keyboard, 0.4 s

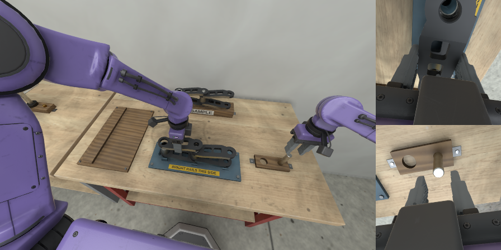R 409 484 283, 1 100 -1, 99 -1 -15, 38. L -33 497 322, 0 100 0, -16 0 -99, 56. Base. Head 11 50. Camera 603, 0 76 64, 100 0 0

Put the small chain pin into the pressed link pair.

R> f25 j1 L> a1 f12 s1 x10
